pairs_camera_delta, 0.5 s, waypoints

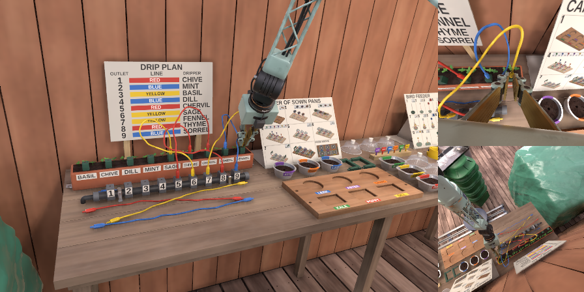R 103 -26 1283, -17 51 84, 98 -2 21, 11. Base. Camera 602, 6 -92 -38

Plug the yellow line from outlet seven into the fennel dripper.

position x=-1 y=+6 z=+8 rotation rx=-0.5 ry=+0.0 rz=-0.5 grip=-11 | base forward=+0 left=+0 turn_left=+0.0
